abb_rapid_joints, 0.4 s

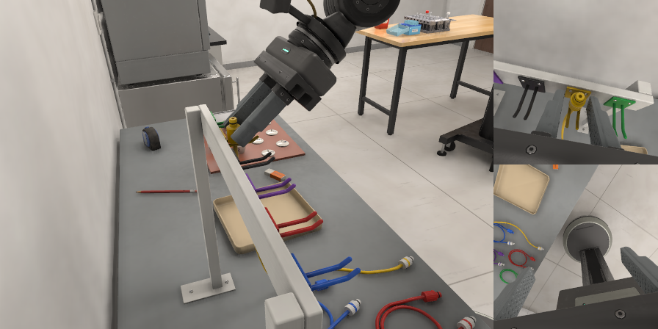R joints 162 -9 -118 84 -50 74 -168, 384 48 518, 0 0 -100, 0 -100 0, 110. L joints -17 138 17 132 -69 -17 20, 474 519 367, 53 53 -66, 71 -71 0, 30. Torso joints 777. Camera 255 879 561, 44 -74 -51, -88 -48 -6
T_ROB_R: MoveAbsJ [161.5,-8.8,-118.2,83.7,-50.3,74.1,-167.8], vmax, fine, tool0;
T_ROB_R: g_MoveTo 110.0;
T_ROB_L: MoveAbsJ [-16.6,138.5,17.3,131.9,-68.9,-17.0,20.2], vmax, fine, tool0;
T_ROB_L: g_MoveTo 29.8;
Set_torso [777.1];

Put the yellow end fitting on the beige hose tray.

T_ROB_L: MoveAbsJ [-16.7,138.6,17.3,132.3,-69.0,-17.7,20.8], vmax, fine, tool0;
T_ROB_L: g_MoveTo 0.0;
